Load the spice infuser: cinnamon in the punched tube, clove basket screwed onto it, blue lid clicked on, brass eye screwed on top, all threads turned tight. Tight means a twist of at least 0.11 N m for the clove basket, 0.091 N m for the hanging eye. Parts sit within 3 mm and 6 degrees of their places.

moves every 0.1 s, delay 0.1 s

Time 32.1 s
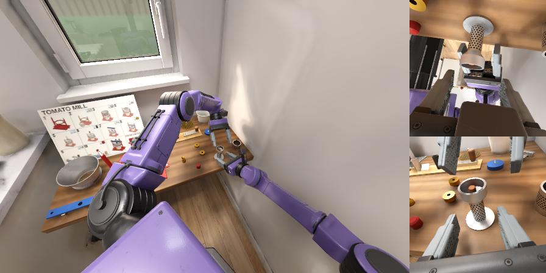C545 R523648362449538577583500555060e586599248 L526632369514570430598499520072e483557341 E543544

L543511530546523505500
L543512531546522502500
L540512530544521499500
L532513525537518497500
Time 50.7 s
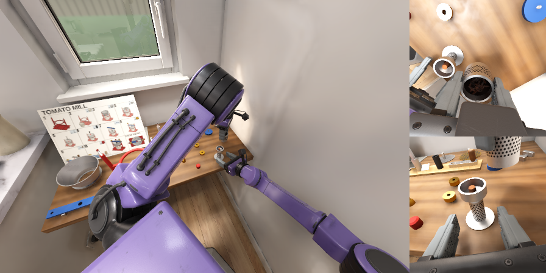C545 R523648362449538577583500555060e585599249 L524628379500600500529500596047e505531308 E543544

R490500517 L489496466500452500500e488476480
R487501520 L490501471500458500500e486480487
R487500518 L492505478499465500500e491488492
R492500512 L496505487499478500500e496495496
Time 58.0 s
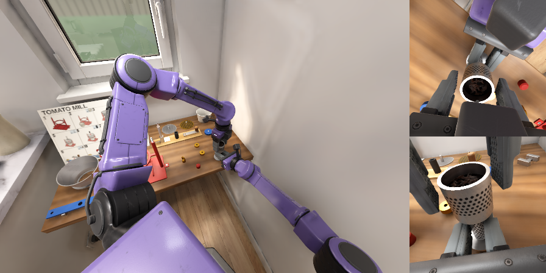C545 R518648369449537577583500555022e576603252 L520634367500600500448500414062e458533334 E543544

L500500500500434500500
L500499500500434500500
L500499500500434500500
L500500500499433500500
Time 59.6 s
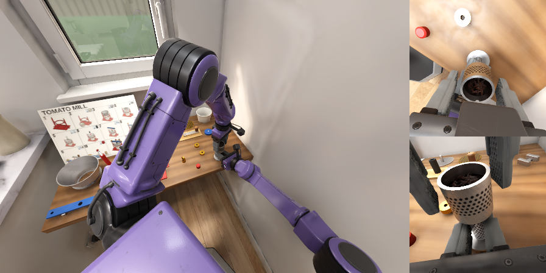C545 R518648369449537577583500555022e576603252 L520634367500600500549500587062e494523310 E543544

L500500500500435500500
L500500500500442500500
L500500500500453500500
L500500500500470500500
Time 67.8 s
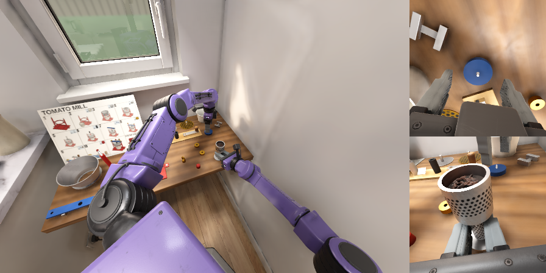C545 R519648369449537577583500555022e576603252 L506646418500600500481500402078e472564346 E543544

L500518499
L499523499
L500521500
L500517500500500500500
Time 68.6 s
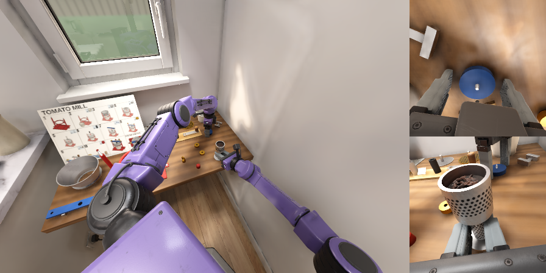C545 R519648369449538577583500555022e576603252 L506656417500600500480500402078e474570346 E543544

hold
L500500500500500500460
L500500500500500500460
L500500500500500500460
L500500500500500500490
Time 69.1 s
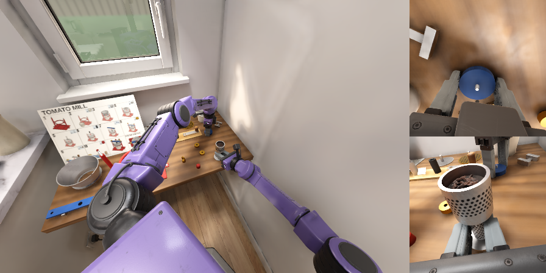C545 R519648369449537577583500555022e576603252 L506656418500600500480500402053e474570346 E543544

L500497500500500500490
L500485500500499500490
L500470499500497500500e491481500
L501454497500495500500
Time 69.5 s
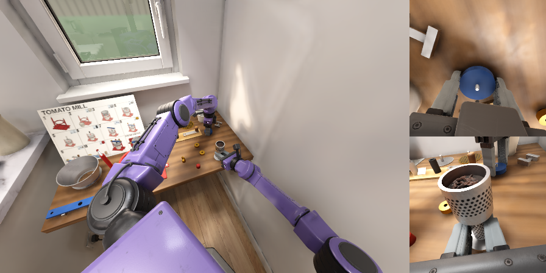C545 R518648369449538577583500555022e576603252 L506652418500600500482500402053e473568346 E543544

L502446491500494500500
L506446478500494500500
L509454463500494500500
L513466450499493500500
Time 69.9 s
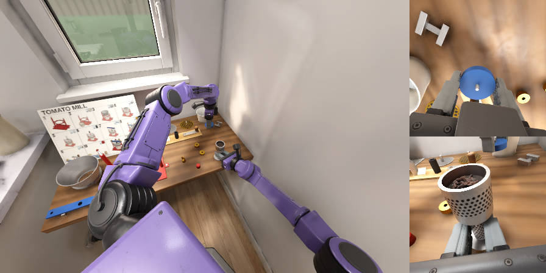C545 R519648369449537577583500555022e576603252 L508634412501600501489501401053e466552343 E543544

L514475442499493501500
L516482438499493501500
L516484437499493501500
L516486437499494500500e492465477
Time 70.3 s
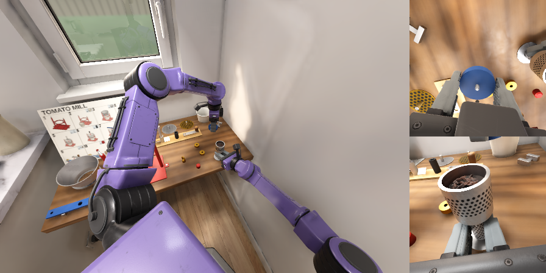C545 R518648369449537577583500555022e576603252 L513626392500600501497501400053e462535336 E543544

L515487440499494500500
L513489447499495500500
L511493455499495500500
L509499466499496500500
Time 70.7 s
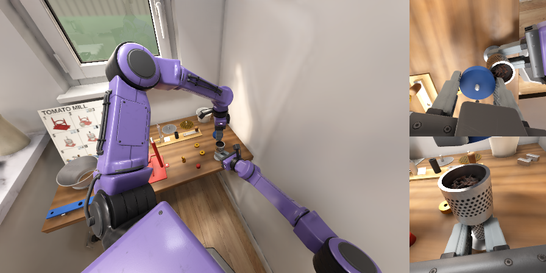C545 R519648369449537577583500555022e576603252 L518623373500600501503501400053e460526328 E543544

L507504476499497500500
L504505486
hold
hold
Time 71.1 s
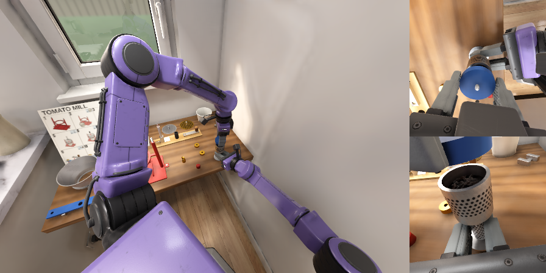C545 R519648369449538577583500555022e576603252 L520624367500600500506500400053e462524326 E543544

hold
L500505500
L501511500
L501515500
L501515500
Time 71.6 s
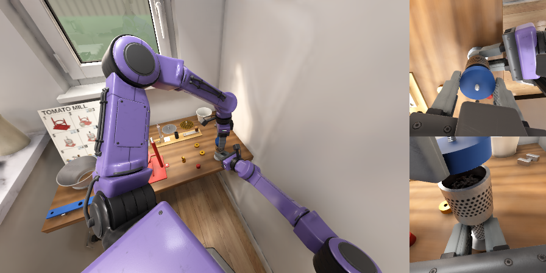C545 R519648369449537577583500555022e576603252 L520626367500600500506500400053e463525327 E543544

L500514500
L500513500
L500512500
L500512499
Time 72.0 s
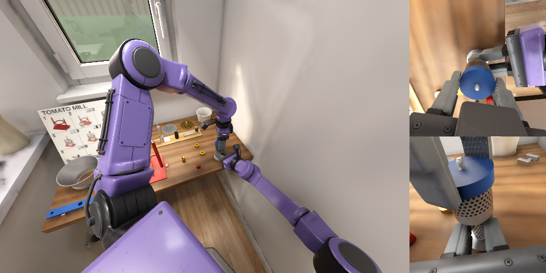C545 R519649369449538577583500555022e576603252 L520630367500600500506500400053e464526328 E543544

L500513499
L500511500
L500507500
L500503500
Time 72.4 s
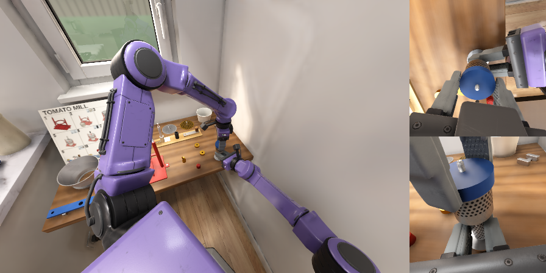C545 R519649370449538577584500555022e576603253 L520631368500600500506500400053e465527329 E543544

L500499500
L500497499
hold
L500496499
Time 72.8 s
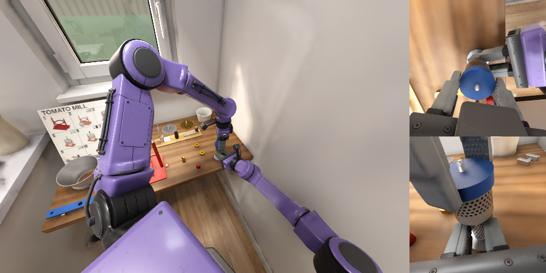C545 R518648369449537577583500555022e576603252 L520630367500600500506500400053e464526327 E543544

hold
hold
L500498500
L500498500500500500515
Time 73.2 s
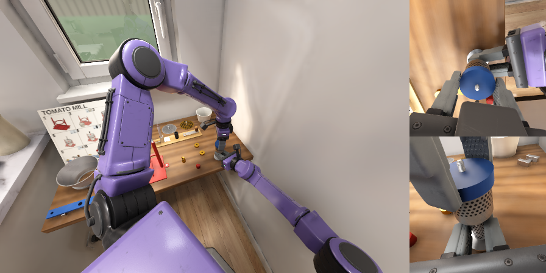C545 R518648369449537577583500555022e576603252 L520630367500600500506500400053e464526327 E543544

hold
hold
hold
L500499500499498500500
L498492499499489500500
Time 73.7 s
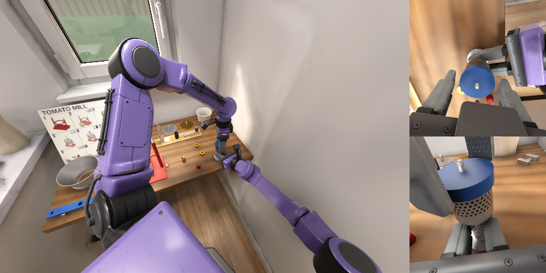C545 R519648369449538577583500555022e576603252 L520629367500600500507500400068e464526327 E543544

L494486499500478500500e498490490
L484485497500467500500
L473491495500459500500
L465500494500454500500
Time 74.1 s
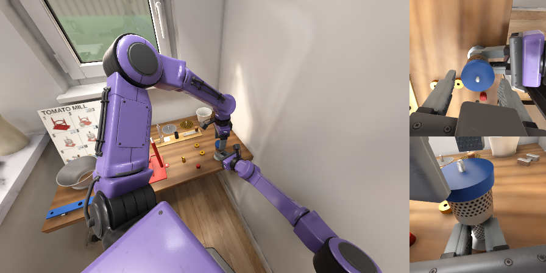C545 R518648369449537577583500555022e576603252 L517626367500600500533500405068e462521323 E543544

L462506494500452500500
L462511494500451501500
L462512494500451501500
L462513494500451500500
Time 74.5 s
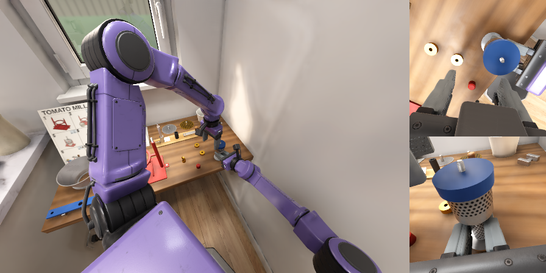C545 R519648369449537577583500555022e576603252 L504628365500600500579500438068e463516316 E543544

L462513494500452500500
L462513494500452500500
L462513494500451500500
L462513494500451500500e504498495
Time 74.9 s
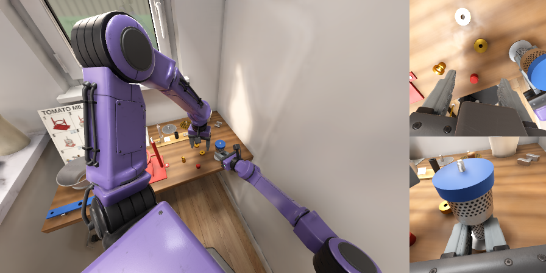C545 R519648369449537577583500555022e576603252 L491632363500600500600500492068e465514313 E543544

L462513494500451500500e503499497
L463514494500453500500
L466515494500456501500
L474515495499462501500
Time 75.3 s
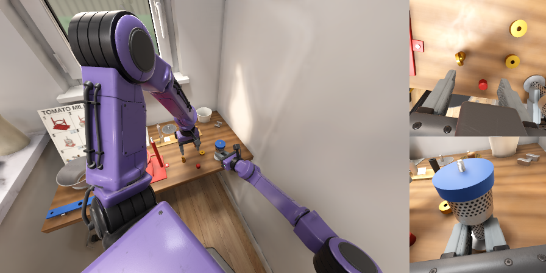C545 R519648369449537577583500555022e576603252 L477638360500600500585499553068e466514312 E543544

L482514497500469501500
L490510498500481500500
L495506499500491500500
hold
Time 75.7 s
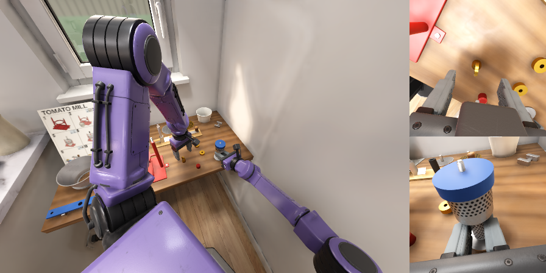C545 R519648369449537577583500555022e576603252 L472641360500600500566500575068e468516314 E543544

hold
hold
L500509500500500500477
L499517500
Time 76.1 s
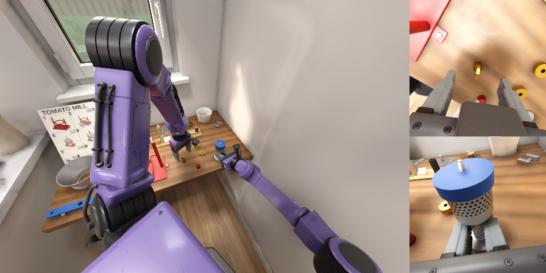C545 R519648369449537577583500555022e576603252 L472642360500600500566500575057e468516315 E543544

L499523500
L499521501
L499517500
L499513500
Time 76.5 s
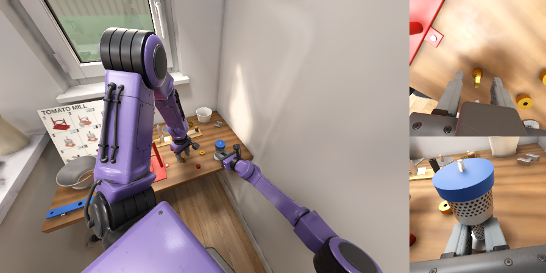C545 R519648369449538577583500555022e576603252 L471649360500600500566500575045e469520321 E543544

hold
L500503500
hold
hold
R500499499500500500540 L500500499500500500460
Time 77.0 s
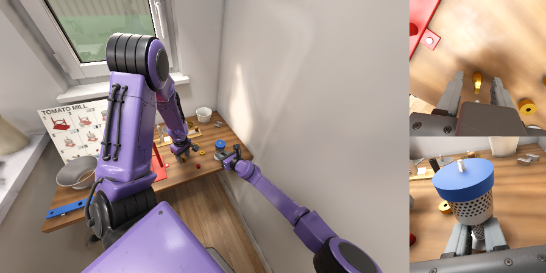C545 R519648369449537577583500555022e576603252 L471651360500600500566500575045e469521322 E543544

R500499499500500500540 L500500499500500500460
R500500499500500500540 L500500500500500500460
R500500500500500500518
hold
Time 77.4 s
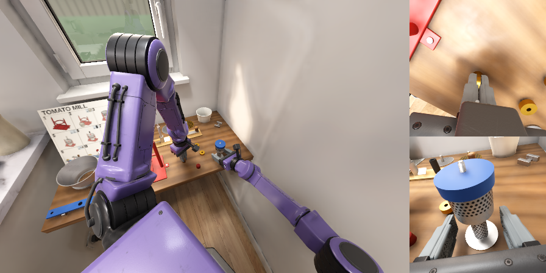C545 R519648369449537577583500555075e576603252 L471652360500600500566500575006e469522322 E543544

hold
L500492500500497500500
L500479500500491500500
L502463500500483500500
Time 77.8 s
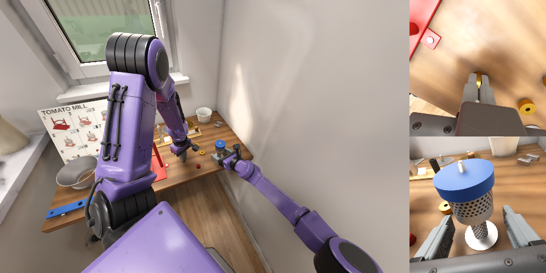C545 R519648369449538577583500555075e576603252 L471649360500600500563500577006e469520320 E543544

L504450500500475500500
L513446501500470500500
L525448503500467500500
L540457505500466500500
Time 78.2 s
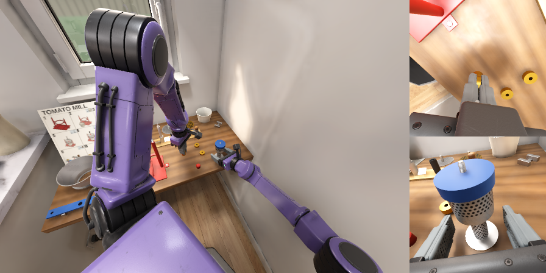C545 R519648369449537577583500555075e576603252 L475632361500600500535500594006e475513307 E543544

L551468508500465500500
L558478509500465500500
L561483509500465500500
R500493500503500502500 L561484509500466499500
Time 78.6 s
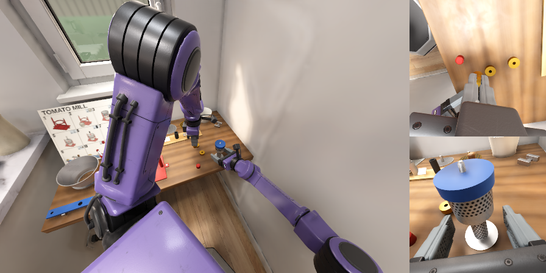C545 R518648369449537577583500555075e576603252 L493623363499600500494500600006e489514298 E543544

R499480500507500505500 L559485508500467499500
R499468500511500507500 L554487507500470499500
R499463500513500508500 L547490506500474500500e518512498
R501465500512500508500 L538495505500479500500e509508504
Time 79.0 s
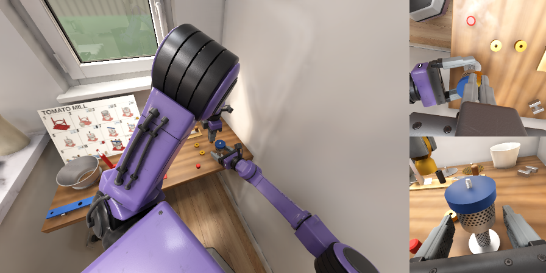C545 R518638369446524581583500555075e578608249 L514618366499600500456500590006e499519296 E543544

R501470500510500507500 L527501504500483499500e504506507
R501478500508500505500 L517504503500488499500e503504507
R500488500 L508504502
hold
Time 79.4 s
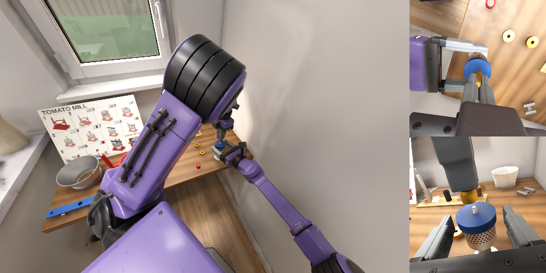C545 R519632369445515582583500555075e577614246 L520619367500600500445500583006e500521297 E543544

hold
hold
hold
R500500500500500500474 L500505500
L499509500
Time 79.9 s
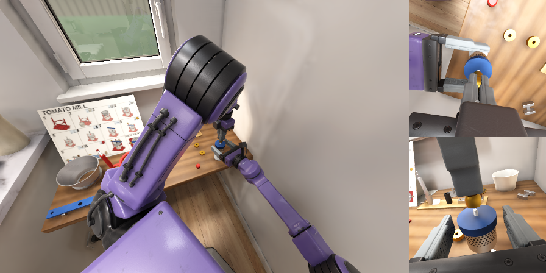C545 R518631369445514582583500555074e577614245 L520619367500600500445500583006e500521298 E543544

L499512500
L499510500500502500500
L500507500500513500500
R500500500500500500495 L500503499500528500500
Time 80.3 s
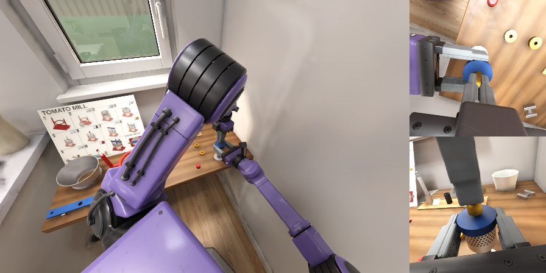C545 R518631369445514582583500555053e576614246 L520622367500600500448500585006e501522299 E543544

L500502500500545500500
L500502500500558500500
L500502500500566500500
L500502500500569500500
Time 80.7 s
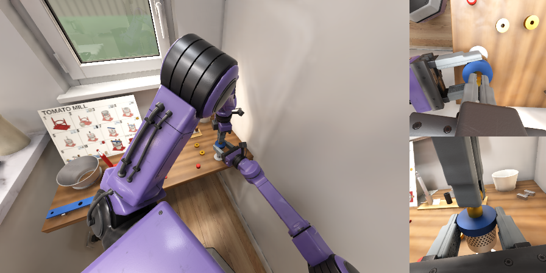C545 R518631369445514583583500555053e576614246 L520623367500600500496500600006e495520303 E543544

L500502500500569500500
L500502500499569500500
L500502500499569500500
L500502500499570500500
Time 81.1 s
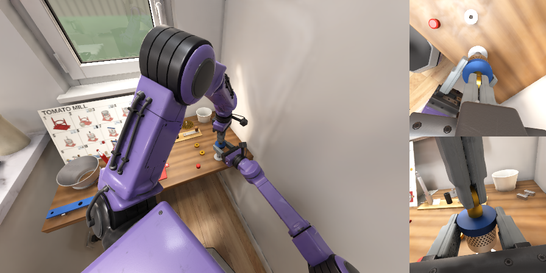C545 R518631369445514583583500555053e576614246 L520623367500600500569500572006e487518308 E543544

L500502500500570500500
L500502499500570500500
L500502499500569500500
L500502500500569500500
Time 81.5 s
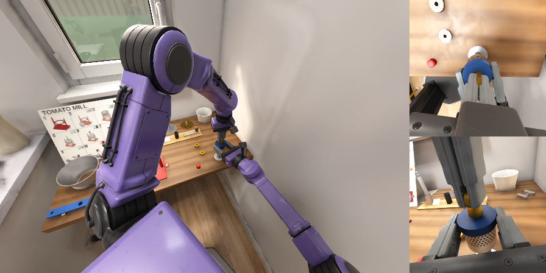C545 R518631369445514583583500555053e577614246 L520623367500600501600500499006e478518314 E543544

L500502500499569500500e468509523
L500502500499570500500
L500502500499570500500
L499502500500570500500
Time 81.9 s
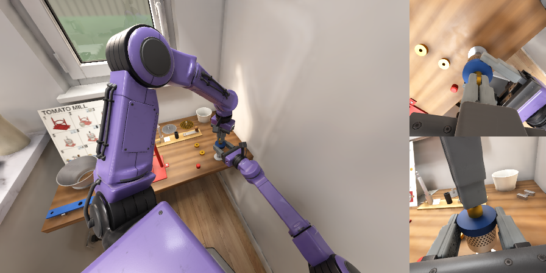C545 R518631369445514583583500555053e577614246 L520622367500600500568500426006e467520321 E543544

L499502499500569500500e469517522
L499502500500569500500
L500502500500569500500
L500502500499569500500
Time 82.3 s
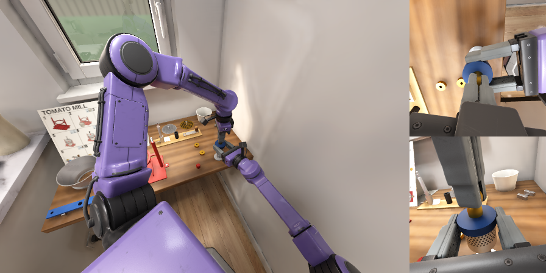C545 R518631369445514583583500555053e577614246 L520622367500600500493500400006e458526328 E543544

L500502500500570500500
L499502500500570500500e477525518
L499502500500570500500
L500502500500569500500
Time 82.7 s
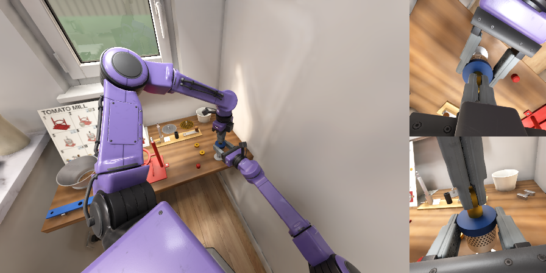C545 R518631369445514583583500555053e577614246 L520623367500600500422500437006e450534334 E543544

L500502500500569500500
L500502500500569500500e485525512
L500502500500569500500
L500502500500569500500
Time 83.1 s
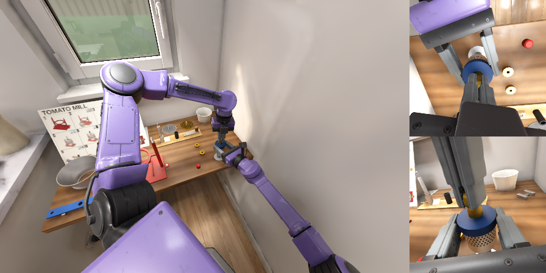C545 R519631369445514583583500555053e577614246 L520623367500600500401500513006e445542338 E543544

L500502500500570500500
L500502500500568500500
L500502500500561500500e493519507
L500502500500549500500
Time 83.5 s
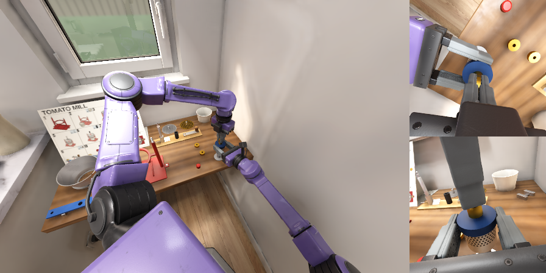C545 R519631369445514583583500555053e577614246 L520623367500600500440500580006e443548341 E543544

L500502500500532500500
hold
hold
hold
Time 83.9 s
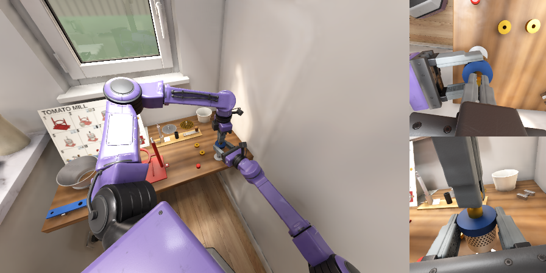C545 R519631369445514583583500555053e577614246 L520623367500600500472500596006e442550341 E543544

hold
L500502500499500500536
hold
hold
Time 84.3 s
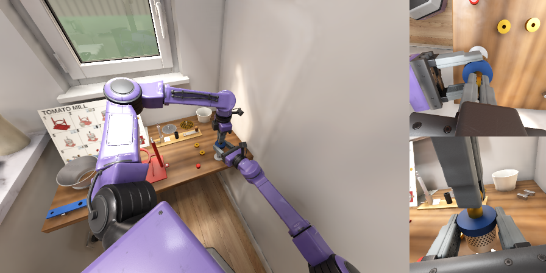C545 R518631369445514582583500555053e577614246 L520623367500600500473500596038e442550341 E543544

hold
L500499500501493500500
L500499500501480500500
L500499500500463500500
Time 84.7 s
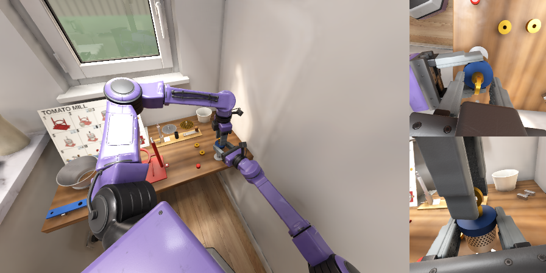C545 R518631369445514582583500555053e577614246 L520623367500600500465500594042e442550341 E543544

L500500500500447500500
L500500500500437500500e506485495
L500500500500432500500
L500500500500431500500
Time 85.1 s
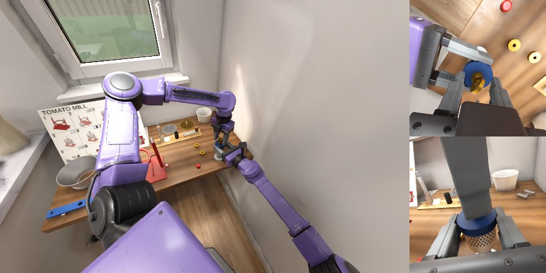C545 R518631369445514582583500555053e576614245 L520623367500600500414500551042e444545339 E543544

L500500500500431500500
L500499500500431500500e512479490
L500499500500430500500
L500500500500430500500
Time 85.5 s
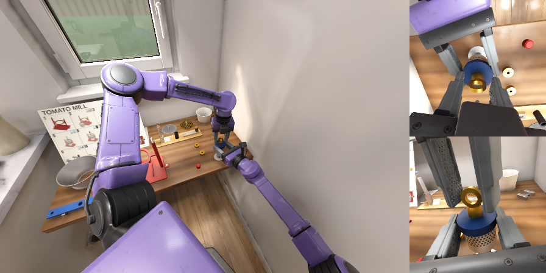C545 R518631369445514582583500555053e576614246 L520623367500600500408500462042e448537336 E543544

L500500500500431500500e518477486
L500500500500431500500
L500499500500431500500
L500499500500431500500e523479483
